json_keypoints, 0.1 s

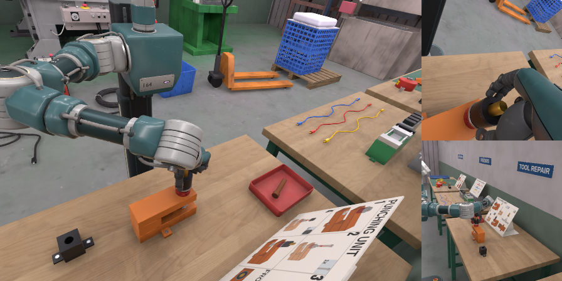R 498 -88 152, 0 0 -100, -66 75 0, 49, tips 14 15 124, 24 79 126, 6 79 125, -10 40 66, -22 39 59. Base. Camera 832 -311 593, -60 52 -61, 57 81 14
{"arm": {"points": [498.3, -88.3, 271.5, 521.2, -113.9, 151.4, 475.6, -61.8, 151.6], "thumb": [14.4, 14.8, 124.3], "index": [24.1, 79.0, 125.8], "middle": [6.4, 78.9, 125.5], "ring": [-9.6, 40.2, 66.0], "little": [-21.5, 39.3, 59.3]}, "base": [0.0, 0.0, 0.000]}

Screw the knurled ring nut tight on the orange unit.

{"arm": {"points": [498.9, -87.0, 271.9, 529.8, -103.2, 152.0, 467.8, -71.9, 151.9], "thumb": [14.5, 14.9, 124.3], "index": [24.1, 79.2, 125.8], "middle": [6.4, 79.1, 125.7], "ring": [-9.6, 40.3, 65.5], "little": [-21.4, 39.3, 59.3]}}
